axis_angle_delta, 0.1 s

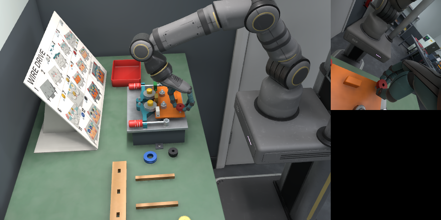R 400 72 937, 0 0 -100, -93 38 1, 18, tips 12 24 104, 20 54 105, 5 55 105. Base. Camera 507 832 1583, -6 -75 -66, -100 8 0

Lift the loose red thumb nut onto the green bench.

position: -0.1 0.2 1.1; rotation: -0.01 0.00 -1.00 11.2; gripper: 0.3; thumb: 0.1 1.9 -0.6; index: -0.1 -0.9 -0.2; middle: 0.0 -0.9 -0.4
base: 0.0 0.0 0.0
